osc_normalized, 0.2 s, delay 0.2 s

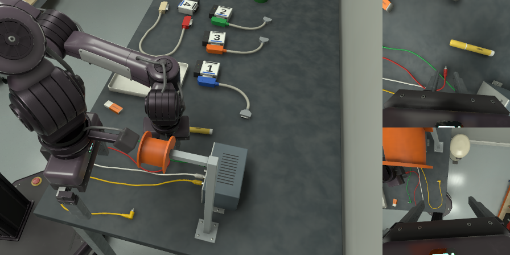R 532 -195 288, 0 0 -100, 0 -100 0, 110. L 616 43 46, -2 15 -99, 99 12 0, 34. Camera 728 -430 787, -6 58 -81, 100 9 -1

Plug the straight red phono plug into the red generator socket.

[0.000, 0.000, 0.000, 0.000, 0.000, 0.000, -1.00, 0.000, 0.002, 0.003, 0.000, 0.000, 0.000, 0.68]
